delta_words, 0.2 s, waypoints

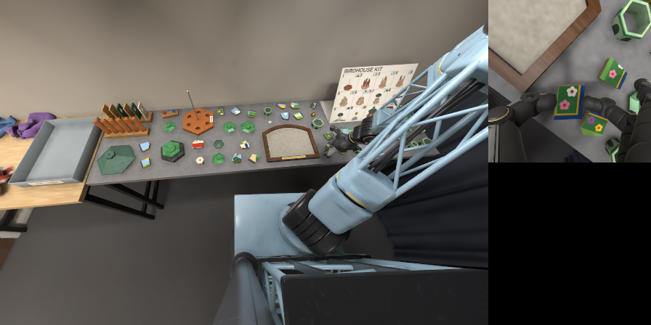R 475 765 484, -9 95 31, 68 -17 71, 37, tips 0 -32 158, 30 109 168, 0 29 160, -30 108 170. Base. Head -2 63. Camera 802, 0 89 45, 100 0 0

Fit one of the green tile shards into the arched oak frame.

R right 0 tipaway 0 close 15t500503498i500496503m500495498r500497502 B500500501 E501500
